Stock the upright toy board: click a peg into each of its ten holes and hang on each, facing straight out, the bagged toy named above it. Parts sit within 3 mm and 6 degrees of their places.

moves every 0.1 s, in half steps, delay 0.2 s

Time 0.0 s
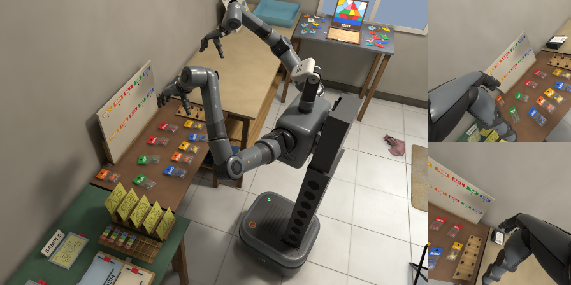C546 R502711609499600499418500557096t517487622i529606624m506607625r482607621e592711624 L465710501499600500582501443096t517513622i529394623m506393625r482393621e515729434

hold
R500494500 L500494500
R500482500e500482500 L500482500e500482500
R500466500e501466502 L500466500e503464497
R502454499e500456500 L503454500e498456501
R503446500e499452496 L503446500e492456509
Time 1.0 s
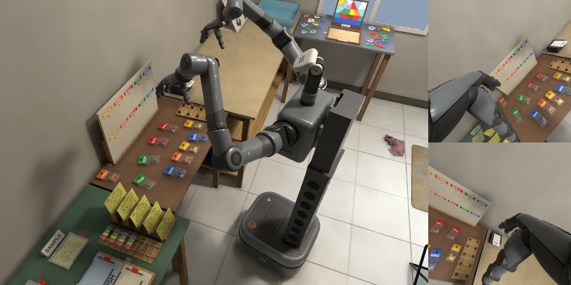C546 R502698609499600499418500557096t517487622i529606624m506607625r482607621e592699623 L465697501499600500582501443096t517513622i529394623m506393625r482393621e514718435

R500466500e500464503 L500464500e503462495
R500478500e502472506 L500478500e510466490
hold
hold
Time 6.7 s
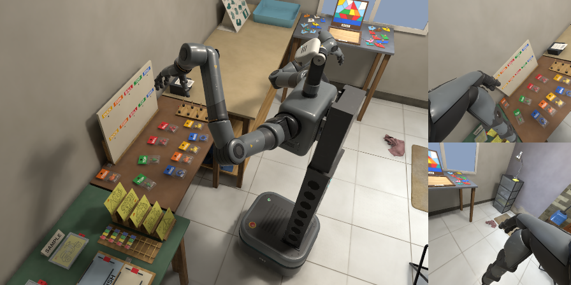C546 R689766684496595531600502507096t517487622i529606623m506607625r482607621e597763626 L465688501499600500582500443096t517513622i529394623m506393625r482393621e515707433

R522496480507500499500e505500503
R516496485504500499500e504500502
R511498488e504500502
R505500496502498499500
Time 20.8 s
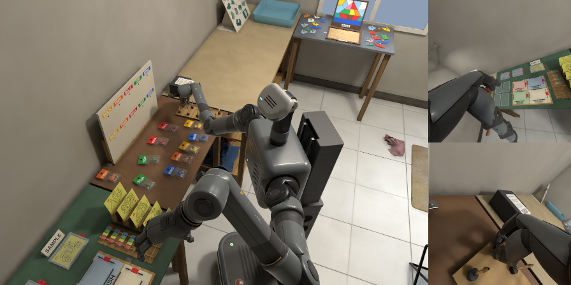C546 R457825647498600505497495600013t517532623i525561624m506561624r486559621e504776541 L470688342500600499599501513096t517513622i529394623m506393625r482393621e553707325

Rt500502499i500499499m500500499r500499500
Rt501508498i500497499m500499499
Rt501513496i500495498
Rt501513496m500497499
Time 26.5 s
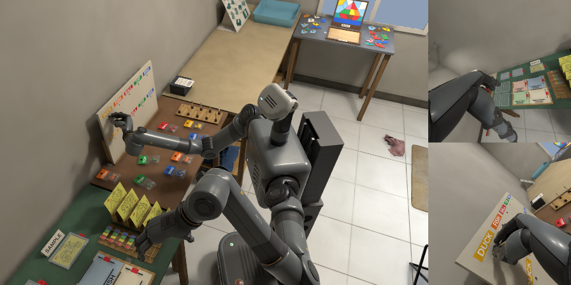C546 R382757536409500542542501591007t517535623i525558624m506558624r487553621e498783511 L471688341499600500599501513096t517513622i529394623m506393625r482393621e553707325

R498500507
R498498504
R498496504
R497496503
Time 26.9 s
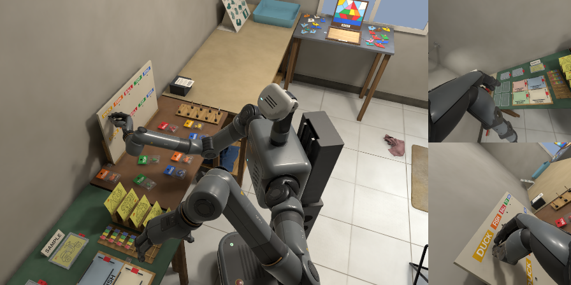C546 R382758537409500542542501591007t517535623i525558624m506558624r487553621e499783511 L471688341499600500599501513096t517513622i529394623m506393625r482393621e553707325

R494496499
R493500501
R493502503
R493502503
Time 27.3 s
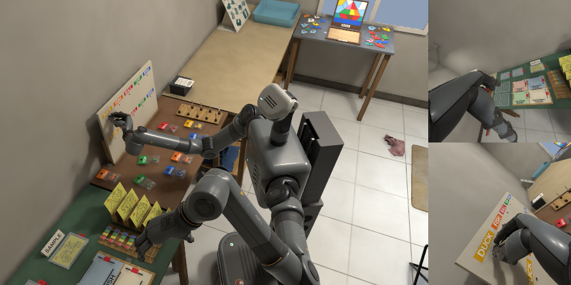C546 R382757536409500542542501591007t517535623i525558624m506558624r487553621e498783511 L471688341500600500599501513096t517513622i529394623m506393625r482393621e553707325

hold
hold
R490502503t501515495i499491497m500494497
R485502504t503525490i499486495m500491496
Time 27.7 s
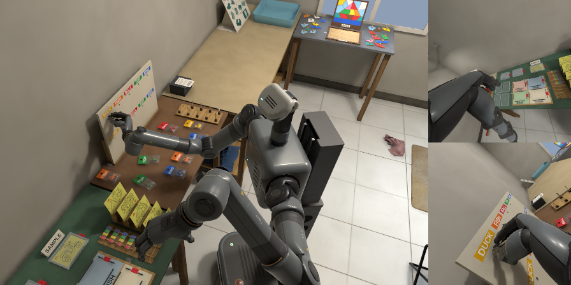C546 R382757537409500542542501591007t517535623i525558624m506558624r487553621e498783511 L471688341499600500599501513096t517513622i529394623m506393625r482393621e553707325

R481502508t504531486i499482493m500489495
R478502510
R474504513t505530486i499482492
R476504512m500487494
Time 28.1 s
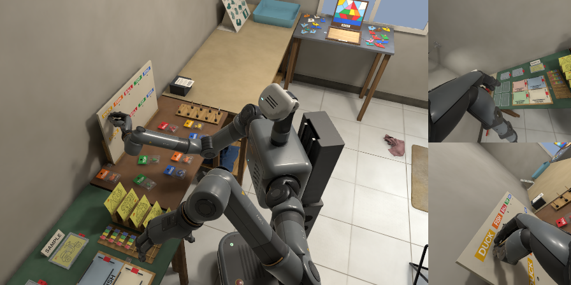C546 R381757537409500542542501591006t516536623i524558624m506558624r487553621e497782511 L471688341499600500599501513096t517513622i529394623m506393625r482393621e553707325

R474502513t505530485m500489495
hold
hold
R477504513
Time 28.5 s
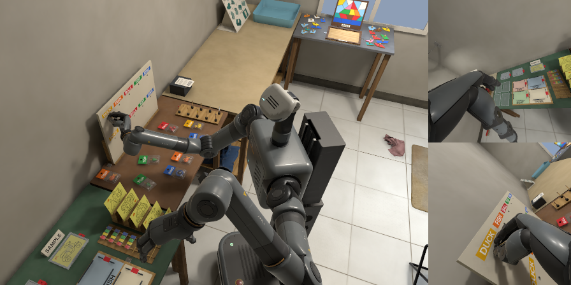C546 R380757537409500542542501591005t515537622i524557624m506559624r487553621e496781510 L472688341499600500599501513096t517513622i529394623m506393625r482393621e553707325

hold
hold
R486504509t503515495i499491497m500494498
R494504505t500500501i500499500m500499500
R497504503t500499500i500501500m500501500r500501500e502500509
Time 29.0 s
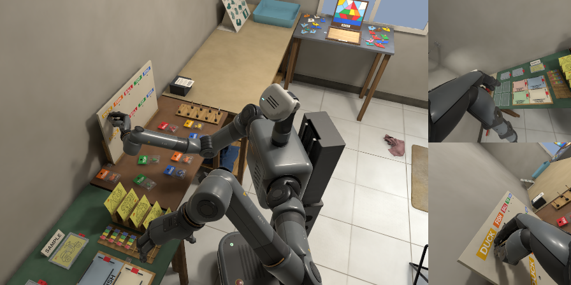C546 R380757537409500542542501591005t515538622i524558624m506560624r487553621e496781510 L472688341499600500599501513096t517513622i529394623m506393625r482393621e553707325

R498502501t500499499i500501500m500502500r500502500
R500502503t500499499i500502500m500503500r500503500
Rt500499499i500503500m500503500r500504500
R503502500t501491501i501509500m500509500r499512500
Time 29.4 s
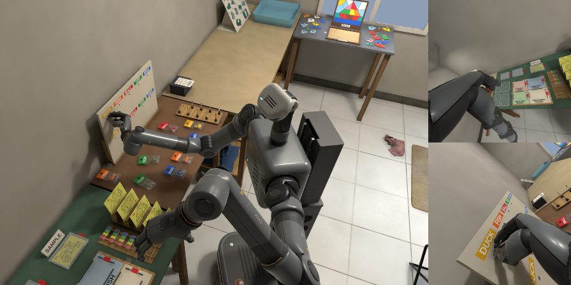C546 R380757537409500542542501591009t515535622i525560625m506561624r487554621e497782511 L470688341500600500599501513096t517513622i529394623m506393625r482393621e553707325

R504502499t501483501i502517499m500513500r498517500
R507500497t502481501i501515500m500513500
R513500494t501489501i501509500m500508500r499512500
R530500489r499508500
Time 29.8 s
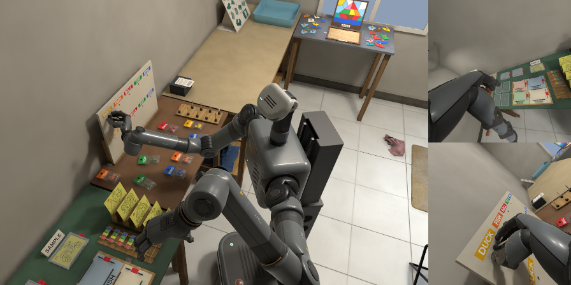C546 R381757537409500542542501591032t516524623i526572624m506572625r486568621e497782511 L470688342500600499599500513096t517513622i529394623m506393625r482393621e553707325

R546500484
R568504486500504497500
R584508496500508490500e555536517
R586520530500514474500e549528529
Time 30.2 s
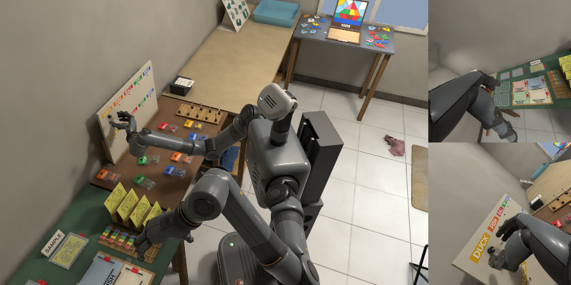C546 R388758534409500542542501591045t517516624i526577624m506577625r485578621e502786511 L470688341500600500599500513096t517513622i529394623m506393625r482393621e553707325

R581532565500522459500e541520529
R577538582499526452500e534514524
R573540587499528452500e530510525
R571540591494524451500
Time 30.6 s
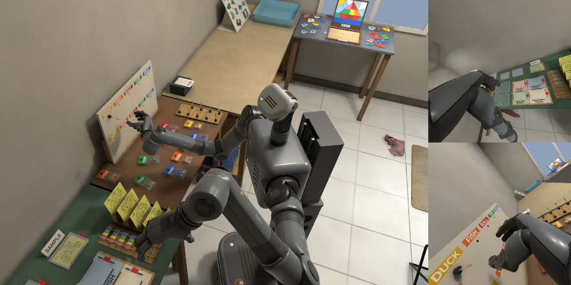C546 R407764543417520553552490585045t517516624i526577624m506577625r485578621e513792516 L471688341500600500599500513096t517513622i529394623m506393625r482393621e553707325

R570540596488520450500
R566540598484518451500
R560540600482516453500
R557542603478512454500
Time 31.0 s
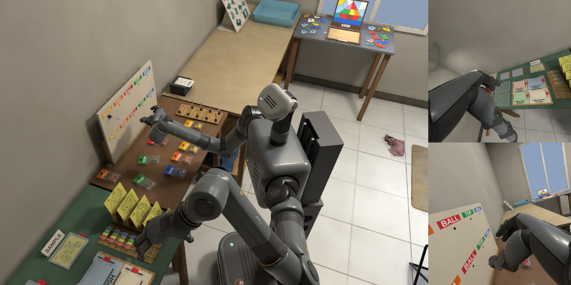C546 R423774563440550562558474577045t517516624i526577624m506578625r485578621e519794521 L470688341500600500599500513096t517513622i529394623m506393625r482393621e553707325

R554544605472508456500
R551542611469506458500e490492510
R549542612466504461500e479488509
R544544611464498465500
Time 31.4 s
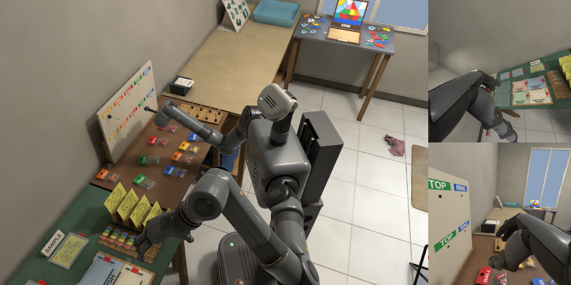C546 R435783583464574556555469577045t517516624i526577624m506578625r485578621e522794526 L470688341500600500599500513096t517513622i529394623m506393625r482393621e553707325

R540544617464494468500e471474531
R537544619462492472500e465464539
R532546616460488476500e461454547
R524544599465490482500e460452543
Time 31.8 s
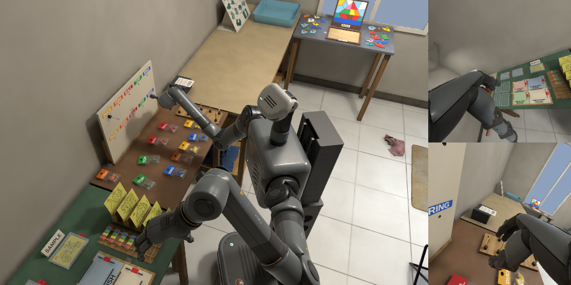C546 R447794610489595529546479586045t517516624i526577624m506578625r485578621e516790531 L470688341499600500599501513096t517513622i529394623m506393625r482393621e553707325

R512544575474492487500e469456538
R500540544
R491536520499498498500
R492522506
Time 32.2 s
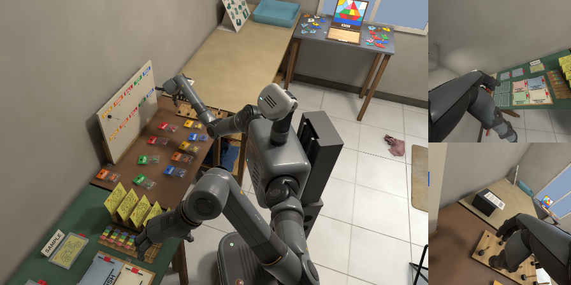C546 R452805629500600505538495592045t517516624i526577624m506578625r485578621e508779541 L470688342499600500599501513096t517513622i529394623m506393625r482393621e553707325

hold
hold
hold
hold
R499518498t500507500i500495500m500495500r500495500
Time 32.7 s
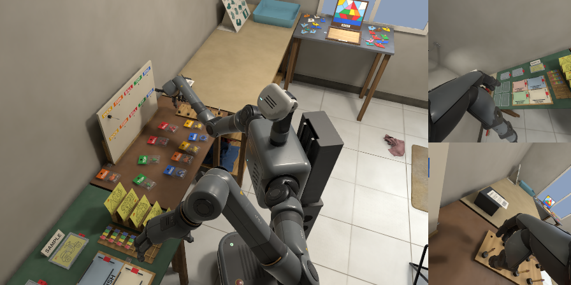C546 R451809630500600505538495593045t517516624i526577624m506578625r485578621e508778542 L470688341500600500599501513096t517513622i529394623m506393625r482393621e553707325

R499538498
R500552500t500507500m500495500r501494500
R500554503t500505500i500496500m500495500r501494500
R500548500t500504500i500496500m500495500r501494500
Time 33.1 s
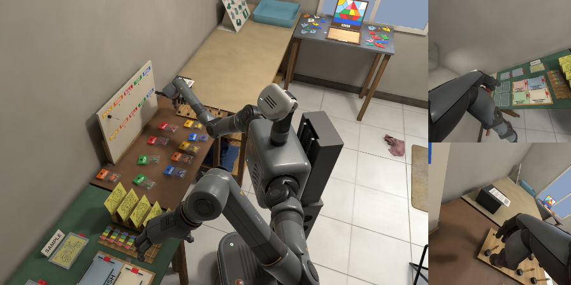C546 R451814630500600505538495593035t517522624i526573624m506573625r485574621e508778542 L470688341500600500599500513096t517513622i529394623m506393625r482393621e553707325

R500534500t500504500i500496500m500495500r501494500
R500522500t500505500i500496500m500495500r501494500
R500510500i500496500m500495500r501494500
R500504500t500505500i500496500m500495500r501494499
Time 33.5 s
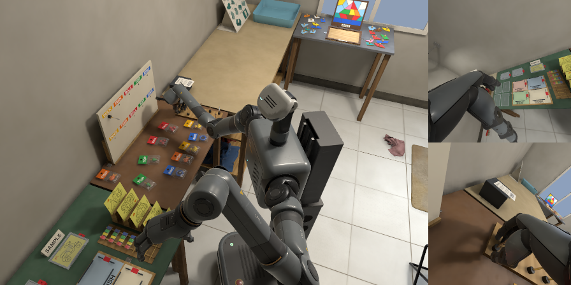C546 R451823630500600505538495593025t517526624i525569624m506568625r486567621e508779541 L470688342500600499599500513096t517513622i529394623m506393625r482393621e553707325

Rt500505500i500496500m500495500r501494499
Rt500505500i500496500m500495500r501494500
Rt500505500i500496500m500495500
Rt500505500i500496500m500495500r500495500
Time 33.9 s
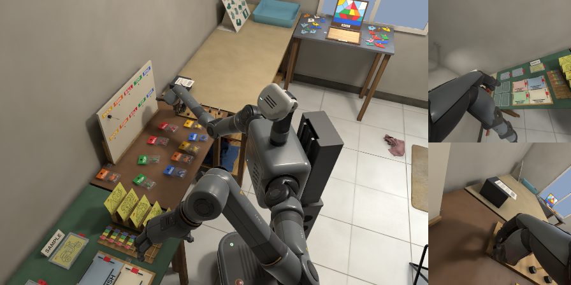C546 R451824630500600505538495592014t517532624i525564624m506562625r486559621e508779541 L470688342500600499599500513096t517513622i529394623m506393625r482393621e553707325

Rt500501499i500496500m500500499r500494500
Rt500500499i500495500m500500499
Rt500503499i500499500m500498499r500499500
Rt500509498i500499499m500496499
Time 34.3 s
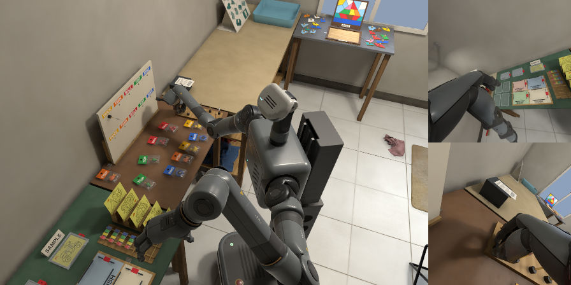C546 R451824630500600506538495592010t517534624i525560625m506560625r487553621e508779541 L470688341500600500599500513096t517513622i529394623m506393625r482393621e553707325

Rt501513497i500497498m500495499
R502500499
Ri500495498
hold
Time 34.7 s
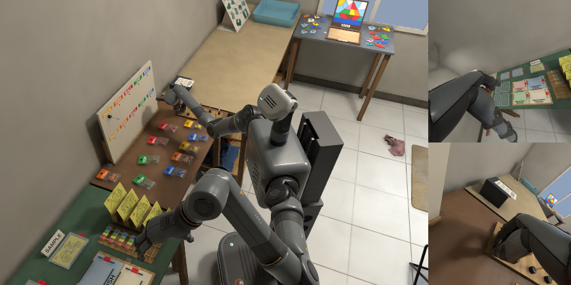C546 R451824630500600506538495592007t517536624i525560624m506560625r487553621e508779541 L470688342500600499599500513096t517513622i529394623m506393625r482393621e553707325

R500492500i500494498m500494497
R500478500
R503454497t501511497
R507432492503500500500
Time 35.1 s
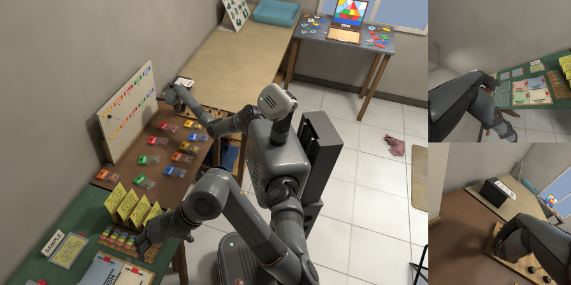C546 R451823630500600506538495592007t517536624i525560624m506560625r487553621e509779541 L470688342500600499599500513096t517513622i529394623m506393625r482393621e553707325

R496424470512504508500
R480426447523508515500t501513496i499494498m500494498e513532462
R465434428533510522500i499493498
R455442416541510526500
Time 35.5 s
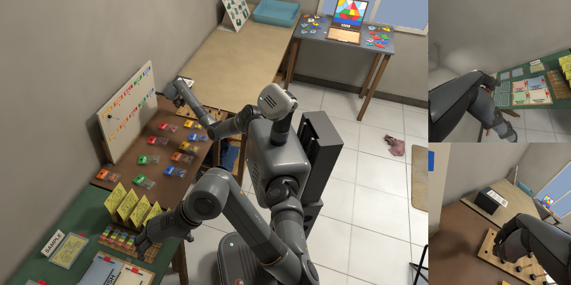C546 R450809626496599512540491591007t517536624i525559624m506560625r487553621e509782538 L471688342500600499599501513096t517513622i529394623m506393625r482393621e553707325

R451446411540510530500m500493497
R450446409539506535500
R450446409537502539500e522524454
R451448411534500542500e529518479
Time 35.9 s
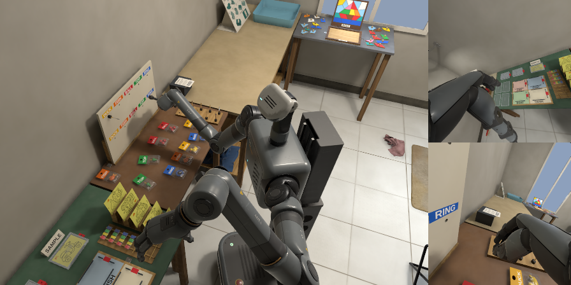C546 R440795609478589540550475583006t517536624i525559624m506560625r487553621e512790526 L470688341500600499599500513096t517513622i529394623m506393625r482393621e553707325

R451448414530496543500e530512502
R452452415527492543500e524510501
R453452417524488545500e517510492
R452450418519484549500e514506504
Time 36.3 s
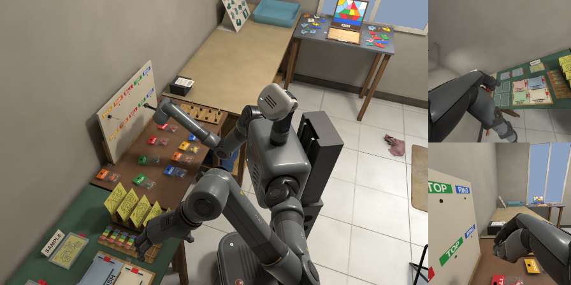C546 R429783590453565559557472577006t517536624i525559624m506560625r487553621e518794520 L471688341500600499599500513096t517513622i529394623m506393625r482393621e553707325

R453450420513482548500e508502507
R453452422511482548500e501500494
R454452424508478548500
R454454427502474547500
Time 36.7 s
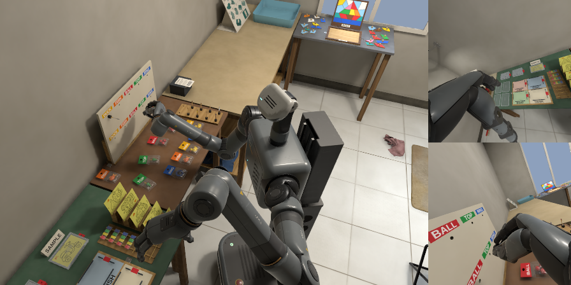C546 R417771572428535559557482580006t517536624i525559624m506560625r487553621e521795520 L470688341500600500599500513096t517513622i529394623m506393625r482393621e553707325

R455460438500476544500
R454466455500478538500
R448478477500486523500
R445486496
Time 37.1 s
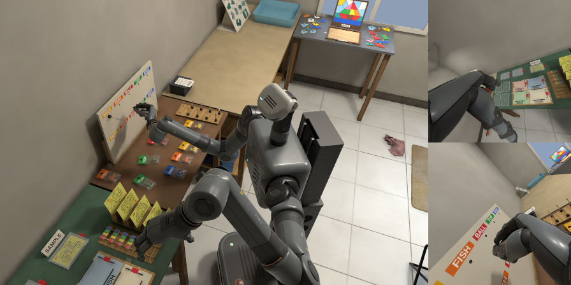C546 R406760557411506546546498589006t517536624i525559624m506560625r487553621e520795517 L470688341500600500599500513096t517513622i529394623m506393625r482393621e553707325

R454494506
R468498511500500500500
R483500508t503513496
hold
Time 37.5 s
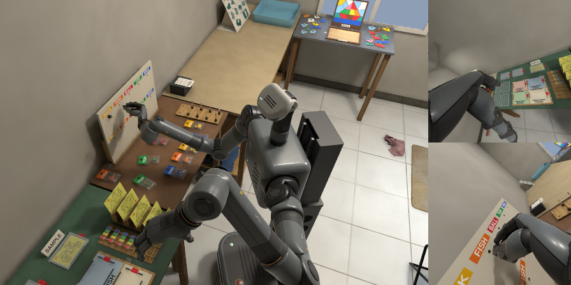C546 R396757556409500542542501591006t517536624i525559624m506560625r487553621e512792516 L470688341500600499599500513096t517513622i529394623m506393625r482393621e553707325

hold
hold
hold
hold
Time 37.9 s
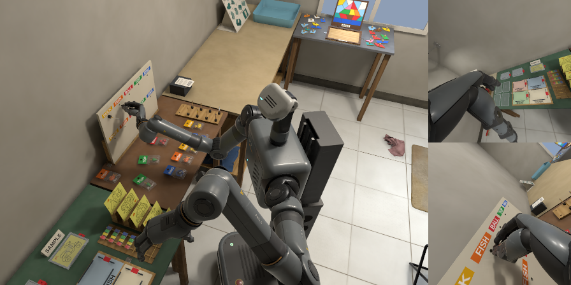C546 R394757557409500542542501591006t517536624i525559624m506559625r487553621e510791517 L470688341500600499599501513096t517513622i529394623m506393625r482393621e553707325

hold
R493500503
R485498507
R485498507
R490500503
